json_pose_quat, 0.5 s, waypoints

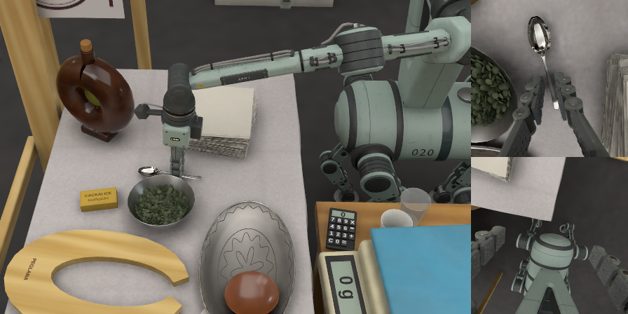R 474 82 1002, 0 0 -100, 0 -100 0, 116. L 705 440 783, 7 -1 -100, -9 -100 0, 17. Camera 587 1387 1814, 0 -69 -72, -100 -1 1
{"right": {"position": [0.474, 0.082, 1.002], "rotation": [0.001, -1.000, 0.000, 0.000], "gripper": 0.116}, "left": {"position": [0.705, 0.440, 0.783], "rotation": [0.002, 0.998, -0.046, 0.034], "gripper": 0.017}}

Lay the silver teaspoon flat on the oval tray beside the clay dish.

{"right": {"position": [0.474, 0.081, 1.002]}, "left": {"position": [0.705, 0.440, 0.779], "rotation": [0.002, 0.998, -0.046, 0.035], "gripper": 0.009}}
